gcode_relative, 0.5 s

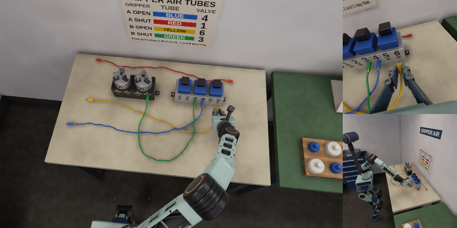R 638 -314 66, 69 5 -72, 7 -100 0, 14. Base. Camera 141 -130 1186, 38 3 -92, 11 -99 1

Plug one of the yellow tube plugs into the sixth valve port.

G91 G1 X24.3 Y0.5 Z-0.2 A0.2 B-0.2 C-0.7 S0.0
